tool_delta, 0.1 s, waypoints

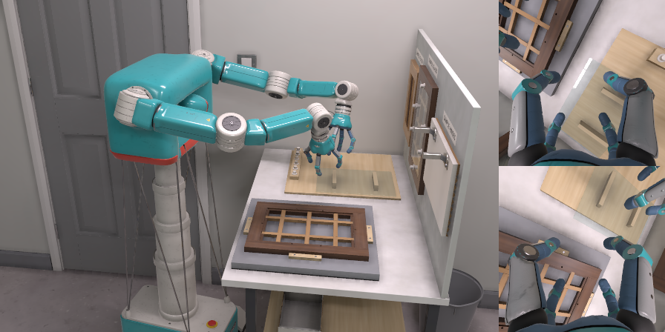R 252 766 1710, 18 91 36, 90 0 -44, 84, tips 0 -49 123, 49 0 123, 0 49 123, -48 0 123. L 315 774 1860, -18 92 -33, -90 -2 43, 84, tips 0 49 123, 49 0 123, 0 -49 123, -49 0 123. Base. Camera 1769, 0 41 91, 100 1 0

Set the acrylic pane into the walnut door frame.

R507497502499501500499t500500500i500500500m500500500r500500500 L495502498501499499499t500499500i500500500m500500500r500500500 B544497585
